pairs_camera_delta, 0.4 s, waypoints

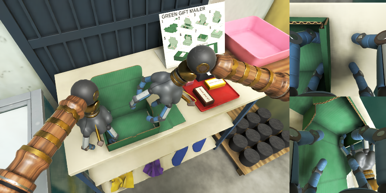R 0 33 681, -58 49 65, -73 4 -68, 89, tips 0 -55 179, 54 0 179, 0 54 179, -54 0 179. L -196 167 745, -5 63 77, -38 71 -60, 91, tips 0 55 179, 55 0 178, 0 -56 178, -55 0 179. Base. Camera 1530, 0 -62 -78

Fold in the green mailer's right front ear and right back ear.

R: position x=+36 y=-9 z=+7 rotation rx=+0.6 ry=+9.5 rz=-2.4 grip=+14 thumb thumb_x=+0 thumb_y=-7 thumb_z=+0 index index_x=+7 index_y=+0 index_z=+0 middle middle_x=+0 middle_y=+7 middle_z=+0 ring ring_x=-7 ring_y=+0 ring_z=+0 | L: position x=+0 y=+9 z=+9 rotation rx=-0.8 ry=-1.4 rz=+1.2 grip=+2 thumb thumb_x=+0 thumb_y=+0 thumb_z=+0 index index_x=+8 index_y=+1 index_z=+3 middle middle_x=+0 middle_y=-2 middle_z=+2 ring ring_x=+0 ring_y=+0 ring_z=+0 | base forward=+0 left=+0 turn_left=+0.0
